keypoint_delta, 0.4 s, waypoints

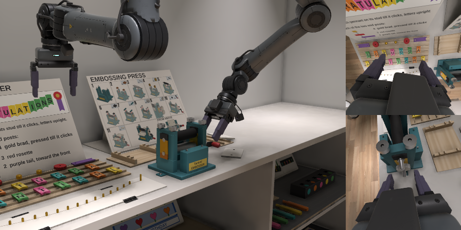R 118 324 1275, -48 74 -48, -71 0 71, 57. L -337 160 1119, -7 99 7, 88 3 46, 94. Base. Camera 413, 0 20 98, 100 -1 0

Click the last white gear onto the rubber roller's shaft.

R463444476573554568574556569 L500500500500500500500499500 B500500500
